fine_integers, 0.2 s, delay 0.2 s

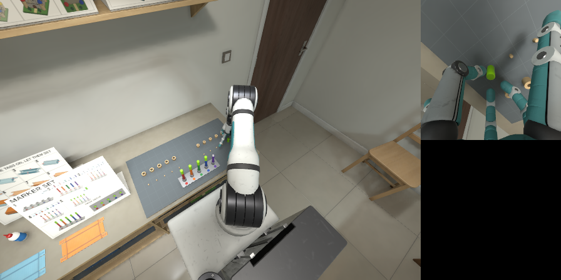R 542 -372 66, 0 0 -100, 100 0 0, 38, tips 0 -27 146, 109 -36 133, 16 22 147, -16 22 147, -112 -37 130. Base. Camera 5 144 1000, 50 -33 -80, -55 -84 0
54152,-37216,6625,-22177,-22178,6,3796,0,-2720,14630,10879,-3568,13285,1590,2177,14658,-1597,2151,14666,-11231,-3667,12966,0,0,0

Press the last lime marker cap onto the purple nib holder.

54221,-37110,5329,-22189,-22191,20,2996,0,-2270,14630,11283,-3661,12884,1289,1727,14658,-1297,1701,14666,-11248,-3678,12952,-16,16,-2
